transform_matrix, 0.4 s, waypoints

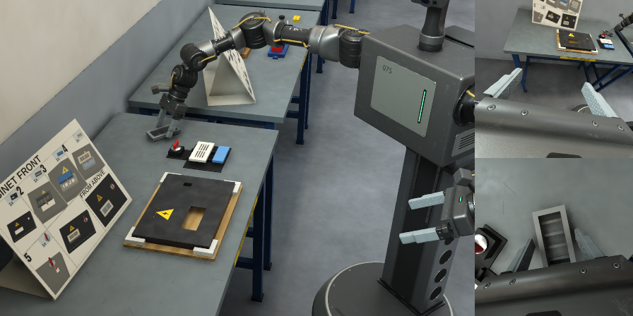R 563 -678 25, 46 1 -89, 2 -100 0, 74. L 500 386 319, 50 -70 -51, -82 -57 -2, 110. Base. Camera 1262 941 1050, -44 -71 -55, -85 53 -1
right matrix: 0.886 0.019 0.464 0.563 0.017 -1.000 0.008 -0.678 0.464 0.001 -0.886 0.025; gripper: 0.074
left matrix: 0.275 -0.820 0.502 0.500 -0.428 -0.572 -0.700 0.386 0.861 -0.022 -0.508 0.319; gripper: 0.110
base: 0.000 0.000 0.000

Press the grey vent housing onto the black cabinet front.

right gripper: 0.044
left matrix: 0.275 -0.820 0.502 0.500 -0.428 -0.572 -0.700 0.386 0.861 -0.022 -0.508 0.318
base: 0.000 0.000 0.001
